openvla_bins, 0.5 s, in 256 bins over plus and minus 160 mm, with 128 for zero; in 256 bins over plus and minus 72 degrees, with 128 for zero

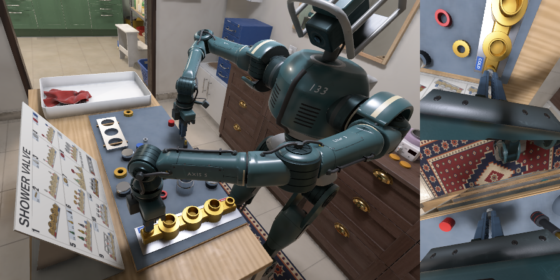R -114 -30 1036, -13 80 59, 48 57 -67, 8. L -158 213 638, -13 80 59, 49 57 -66, 8. Base. Camera 649, 13 -79 -59

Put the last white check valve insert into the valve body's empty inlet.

131 112 116 128 128 128 1 128 131 130 128 128 128 55 128 128 128
